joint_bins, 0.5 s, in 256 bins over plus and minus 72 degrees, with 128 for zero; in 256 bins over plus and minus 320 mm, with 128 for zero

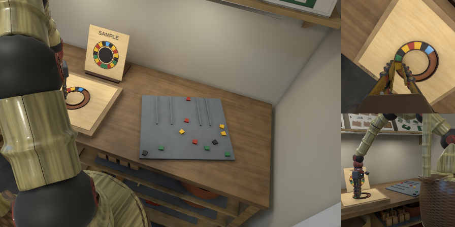R joints -51 44 27 72 11 37 -12, 425 542 953, -9 6 -99, 81 -57 -11, 21. Torso joints 415. Base. Camera -10 -185 1768, 60 24 -76, 49 -86 11

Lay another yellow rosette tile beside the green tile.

127 129 128 127 128 128 127 33 128 128 128 128
